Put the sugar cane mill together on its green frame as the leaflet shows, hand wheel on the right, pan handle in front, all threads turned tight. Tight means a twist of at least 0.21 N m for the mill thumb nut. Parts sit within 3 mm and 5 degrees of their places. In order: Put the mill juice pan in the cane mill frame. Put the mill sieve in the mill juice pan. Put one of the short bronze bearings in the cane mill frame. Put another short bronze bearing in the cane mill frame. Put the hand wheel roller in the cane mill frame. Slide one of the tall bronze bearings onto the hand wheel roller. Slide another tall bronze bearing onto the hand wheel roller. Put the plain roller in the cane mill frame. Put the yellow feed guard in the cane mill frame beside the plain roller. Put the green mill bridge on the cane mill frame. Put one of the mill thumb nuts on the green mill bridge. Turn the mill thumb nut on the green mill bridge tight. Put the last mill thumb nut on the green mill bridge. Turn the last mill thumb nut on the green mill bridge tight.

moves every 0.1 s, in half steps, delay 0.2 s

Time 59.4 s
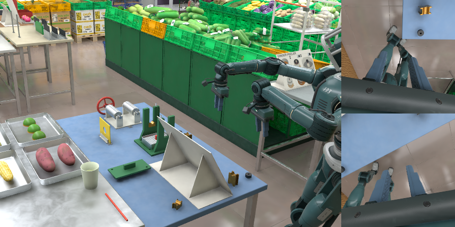C523 R567690708499600500467500594031e637638739 L603676612516598506466500594042e636637549

B499507497
B498511496
B498515495
B498519495
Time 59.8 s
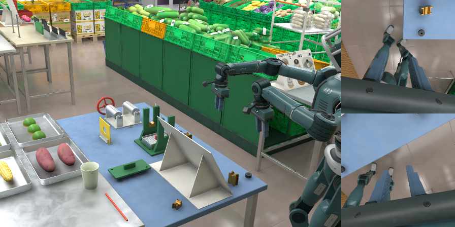C523 R568691707499600500468500595031e638638737 L603676611517598505467501594042e635637547

B497522494
B496524492
B496527491
B496529491
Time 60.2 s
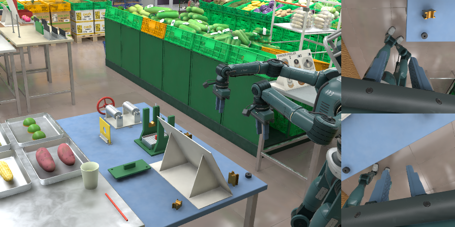C523 R568690702499600500469500595031e638638730 L602676605517598505468501595042e633637540

B496531490
B496533489
B496536489
B496537489
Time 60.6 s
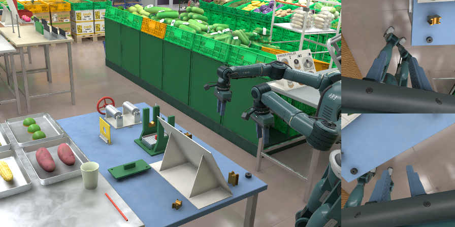C523 R568690693499600500472500596031e640638720 L599676595517598505471501596042e629637530

B496537488
B496537488
B495538488
B495538488
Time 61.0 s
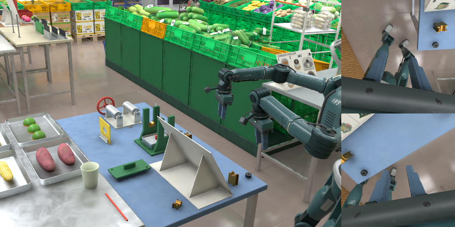C523 R568690682499600500475500597031e640638706 L596676583517598504474500597042e623637517

B495537488
B496536489
B496535489
B496534489
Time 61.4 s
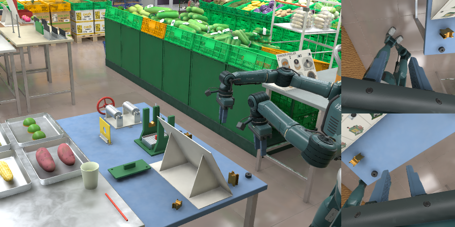C523 R568690670499600500479500598031e641638692 L592676571517598503478500598042e616637503

B496531490
B496529491
B497527492
B497524492
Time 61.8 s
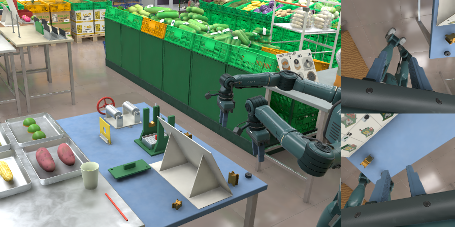C523 R567690660499600500482500598031e641638679 L588676559517598503481500598042e610637491

B498521493
B498518494
B498514496
B498511497
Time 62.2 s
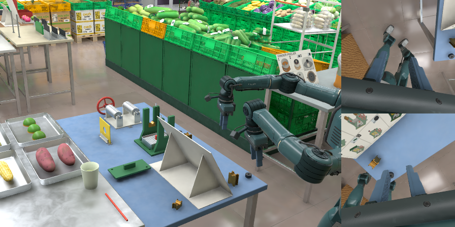C523 R566690652499600500485500599031e640638670 L584676552517598502484500599042e605637483

B499507498
hold
B503503498
B510509495
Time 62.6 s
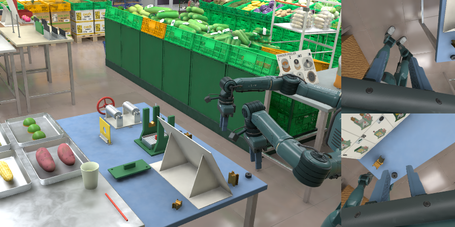C523 R566690649499600500486500599031e640638665 L583676548517598502485500599042e603637479

B519517492
B527524489
B532528486
B533529485
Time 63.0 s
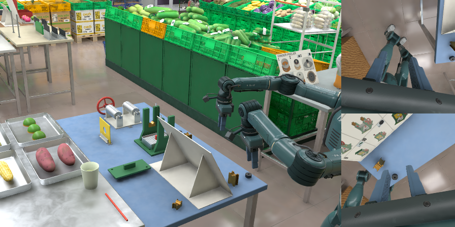C523 R562690649498600500487500599031e636638664 L578676548517599502486501599042e596637479

B532528486
B528525488
B522519491
B513511494
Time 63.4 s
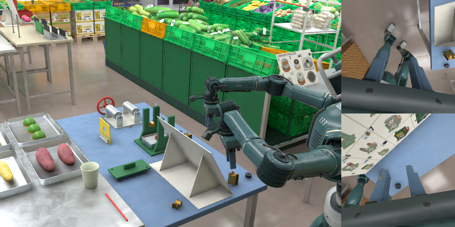C523 R547690649499600500491500600031e622638661 L558676547517598501490501600042e574637477

hold
hold
hold
hold
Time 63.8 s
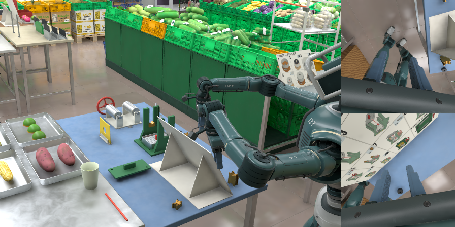C523 R540691649499600500493500600031e615638659 L549677547518598501492501600042e564637477

hold
hold
hold
R498472502 L479536523498484502510
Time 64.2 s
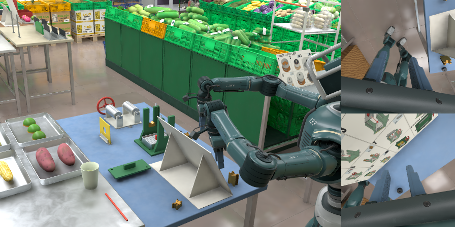C523 R541690649499600500493500600031e616638660 L550676547518598501492501600042e565637477

R494446504500498500500 L458572547496466506500
R492436504 L450586556496460508500
R494440504 L450586556498460508500
R496462502 L452584556498460508500
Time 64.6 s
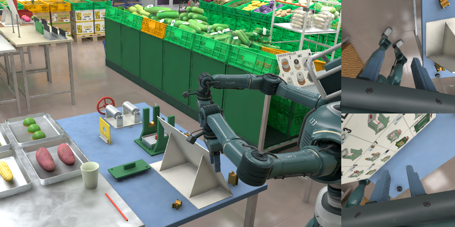C523 R540684649499600500493500600031e615635658 L545684552515599501480502598052e562638481

L450584556496460508500
L450584556496460508500
L450586558498460508500e482528567
L450584556498460508500e486530569
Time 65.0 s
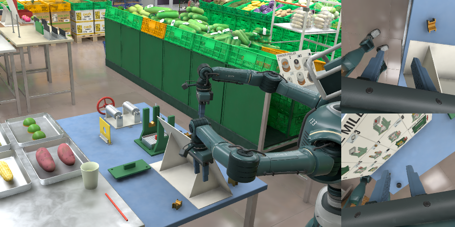C523 R539676650499600500493500600031e614632654 L534703564510600502451503587052e556644493

L450586554496460508500e491534576
L450586554496460508500
L454578552498462508500
L473548533500476506500
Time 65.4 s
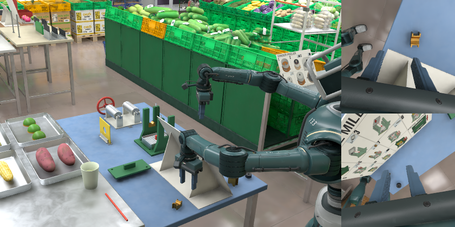C523 R539676650499600500493500600031e614632654 L523722575504600501427502569052e553651509

L490516512
hold
hold
L500526504
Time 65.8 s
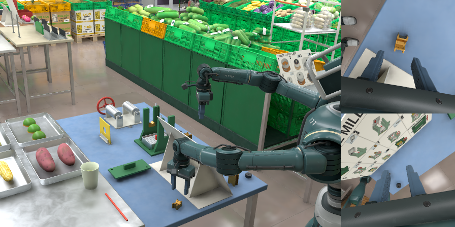C523 R539676650499600500493500600031e614632654 L516732582500600500416500554052e552657520

L498552508
L500556506
L500546504
L500536502500502500500
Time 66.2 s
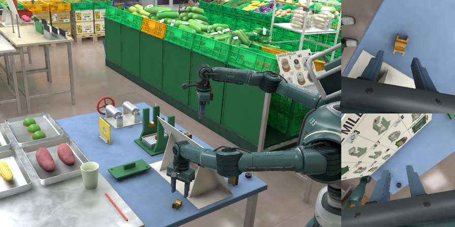C523 R539676650499600500493500600031e614632654 L516738583500600500416500555052e553660522

L500530500
L498518500
hold
hold
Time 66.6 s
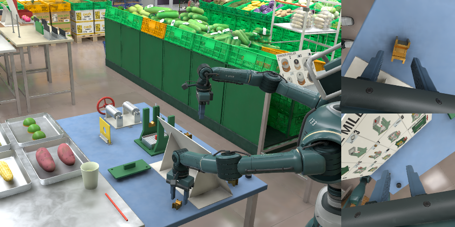C523 R539676650499600500493500600031e614632654 L516747584500600500417500555052e554665524

L502498500500500500460
L500498500500500500460
L500500500500500500460
L500500500500500500460
